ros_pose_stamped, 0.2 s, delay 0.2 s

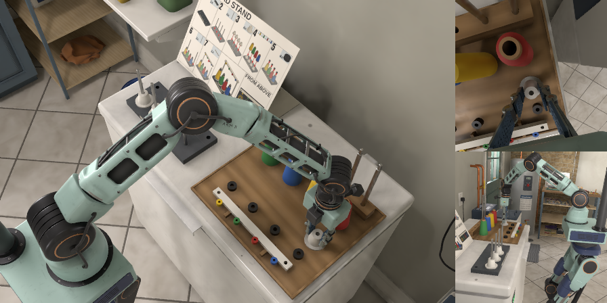R 516 -315 48, 0 -1 -100, -9 -100 1, 35. Base. Camera -35 -553 1209, 40 42 -82, 72 -70 -1
pose: {position: {x: 0.5160, y: -0.3147, z: 0.0482}, orientation: {x: 0.999, y: -0.043, z: 0.001, w: 0.006}}
gripper: {position: 0.0353}
base: {forward: 0.0000, left: 0.0000, turn_left: 0.000}

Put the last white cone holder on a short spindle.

pose: {position: {x: 0.5140, y: -0.2926, z: 0.0974}, orientation: {x: 0.999, y: -0.044, z: 0.001, w: 0.006}}
gripper: {position: 0.0270}
base: {forward: -0.0002, left: 0.0002, turn_left: 0.000}
